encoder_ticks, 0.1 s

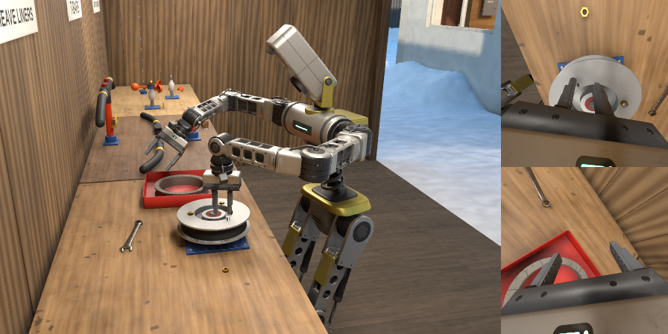R joints 95 73 -97 111 -120 51 -5, 541 -330 170, 71 5 -71, 58 -61 54, 90. L joints 91 33 -87 91 -89 94 -67, 480 133 139, 0 0 -100, 82 -57 0, 32. Torso joints 421. Base. Camera 1026 1362 753, -44 -84 -33, -89 46 0
3126,2882,945,3313,687,2633,1996,90,3082,2418,1058,3079,1032,3115,1290,32,421,0,0,2048

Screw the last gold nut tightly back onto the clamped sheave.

3125,2882,945,3313,685,2632,1997,90,3091,2454,1043,3053,1039,3106,1519,32,422,0,0,2048
